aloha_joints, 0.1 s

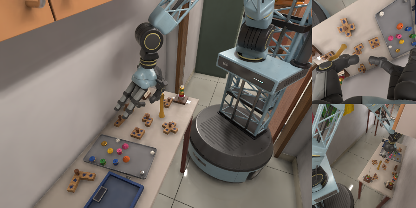R joints -16 29 -22 107 16 42 -19, 706 -7 838, 7 1 -100, 99 8 7, 23, tips 0 -24 158, 30 124 157, 0 22 160, -30 125 157. Torso joints 348. Base. Camera 1022 551 1357, -42 -65 -63, -84 55 -1
[-0.280, 0.512, -0.377, 1.873, 0.287, 0.738, -0.334, 0.15, 0.000, -0.024, 0.158, 0.030, 0.124, 0.157, 0.000, 0.022, 0.160, -0.030, 0.125, 0.157, 0.348, 0.000, 0.000, 0.000]

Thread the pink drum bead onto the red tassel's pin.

[-0.291, 0.611, -0.373, 1.750, 0.317, 0.756, -0.245, 0.15, 0.000, -0.024, 0.158, 0.030, 0.124, 0.157, 0.000, 0.022, 0.160, -0.030, 0.124, 0.158, 0.348, 0.000, 0.000, 0.000]
